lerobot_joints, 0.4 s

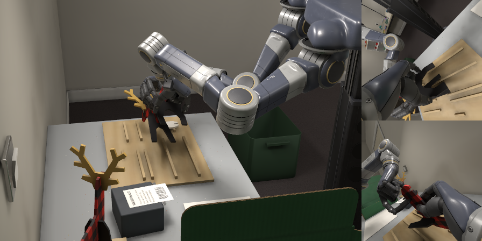R joints -42 53 76 71 37 -102 -35, 529 58 1004, -32 88 -36, 78 46 42, 0, tips 15 38 125, 20 54 125, 4 51 125, -13 47 121, -28 49 109. L joints 37 83 -73 77 109 -100 -120, 491 133 1011, 33 -22 -92, 88 41 22, 49, tips 16 -3 125, 16 -91 126, 6 -45 63, -10 -43 56, -22 -42 51. Torso joints 579. Base. Camera 385 1457 1662, 5 -89 -46, -100 -6 1
{"right_j1.pos": -41.6, "right_j2.pos": 52.7, "right_j3.pos": 75.7, "right_j4.pos": 70.6, "right_j5.pos": 37.2, "right_j6.pos": -101.8, "right_j7.pos": -35.3, "right_grip.pos": 0, "right_thumb_x.pos": 14.7, "right_thumb_y.pos": 37.5, "right_thumb_z.pos": 124.5, "right_index_x.pos": 20.1, "right_index_y.pos": 54.0, "right_index_z.pos": 125.0, "right_middle_x.pos": 3.8, "right_middle_y.pos": 51.1, "right_middle_z.pos": 125.4, "right_ring_x.pos": -12.8, "right_ring_y.pos": 47.4, "right_ring_z.pos": 120.9, "right_little_x.pos": -27.6, "right_little_y.pos": 48.6, "right_little_z.pos": 108.8, "left_j1.pos": 37.0, "left_j2.pos": 82.5, "left_j3.pos": -73.3, "left_j4.pos": 77.0, "left_j5.pos": 109.0, "left_j6.pos": -99.6, "left_j7.pos": -120.0, "left_grip.pos": 52, "left_thumb_x.pos": 15.7, "left_thumb_y.pos": -3.2, "left_thumb_z.pos": 124.8, "left_index_x.pos": 15.6, "left_index_y.pos": -90.7, "left_index_z.pos": 125.7, "left_middle_x.pos": 6.4, "left_middle_y.pos": -44.6, "left_middle_z.pos": 63.2, "left_ring_x.pos": -10.2, "left_ring_y.pos": -43.4, "left_ring_z.pos": 55.8, "left_little_x.pos": -22.1, "left_little_y.pos": -41.7, "left_little_z.pos": 51.1, "t1.pos": 579.0, "forward.pos": 0.0, "left.pos": 0.0, "turn_left.pos": 0.0}

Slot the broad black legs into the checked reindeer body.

{"right_j1.pos": -41.6, "right_j2.pos": 52.6, "right_j3.pos": 75.7, "right_j4.pos": 70.6, "right_j5.pos": 37.2, "right_j6.pos": -101.8, "right_j7.pos": -35.4, "right_grip.pos": 0, "right_thumb_x.pos": 14.1, "right_thumb_y.pos": 65.5, "right_thumb_z.pos": 112.3, "right_index_x.pos": 19.6, "right_index_y.pos": 36.1, "right_index_z.pos": 116.7, "right_middle_x.pos": 5.0, "right_middle_y.pos": 44.8, "right_middle_z.pos": 122.3, "right_ring_x.pos": -11.8, "right_ring_y.pos": 44.3, "right_ring_z.pos": 119.7, "right_little_x.pos": -27.7, "right_little_y.pos": 48.8, "right_little_z.pos": 108.8, "left_j1.pos": 36.5, "left_j2.pos": 82.5, "left_j3.pos": -73.2, "left_j4.pos": 77.0, "left_j5.pos": 108.9, "left_j6.pos": -99.4, "left_j7.pos": -119.5, "left_grip.pos": 35, "left_thumb_x.pos": 17.2, "left_thumb_y.pos": -29.2, "left_thumb_z.pos": 123.6, "left_index_x.pos": 16.0, "left_index_y.pos": -64.4, "left_index_z.pos": 123.7, "left_middle_x.pos": 6.4, "left_middle_y.pos": -44.7, "left_middle_z.pos": 63.1, "left_ring_x.pos": -10.3, "left_ring_y.pos": -43.6, "left_ring_z.pos": 55.5, "left_little_x.pos": -21.7, "left_little_y.pos": -41.7, "left_little_z.pos": 51.2, "t1.pos": 579.0, "forward.pos": 0.0, "left.pos": 0.0, "turn_left.pos": 0.0}
